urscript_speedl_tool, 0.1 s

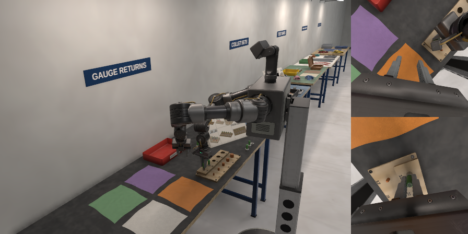R 142 916 1523, 0 100 0, -74 0 67, 14. L 5 772 1425, 5 94 35, 99 0 -13, 42. Base. Camera 985, -2 34 94, 100 5 0

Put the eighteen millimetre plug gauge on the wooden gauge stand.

speedl(in_tool([0.000, 0.000, 0.027, 0.00, 0.00, 0.00]), a=5) # right
rq_move(236) # right
speedl(in_tool([0.000, 0.000, 0.000, 0.00, 0.00, 0.00]), a=5) # left
rq_move(157) # left
set_base([0.000, 0.000, 0.00])
